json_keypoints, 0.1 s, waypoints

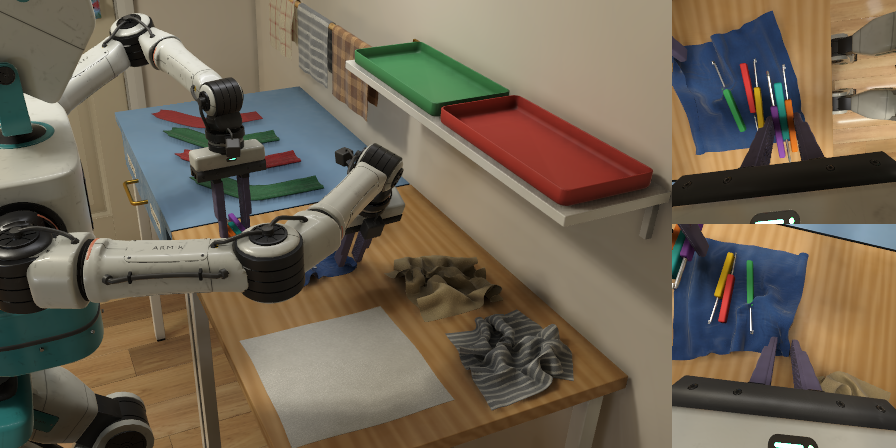R 581 -62 807, 1 44 -90, 100 3 2, 24. L 404 69 830, 1 -8 -100, -100 -4 0, 32. Base. Camera 96 -1138 1554, 34 80 -50, 92 -39 0
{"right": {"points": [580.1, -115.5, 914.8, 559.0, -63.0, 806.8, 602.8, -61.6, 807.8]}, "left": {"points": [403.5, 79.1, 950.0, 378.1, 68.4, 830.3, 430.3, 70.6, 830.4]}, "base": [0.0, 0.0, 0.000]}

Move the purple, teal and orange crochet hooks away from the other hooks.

{"right": {"points": [580.5, -112.1, 923.8, 558.8, -63.6, 814.0, 602.6, -61.9, 814.8]}, "left": {"points": [403.1, 92.8, 955.0, 380.5, 79.2, 835.6, 426.8, 80.9, 835.7]}}
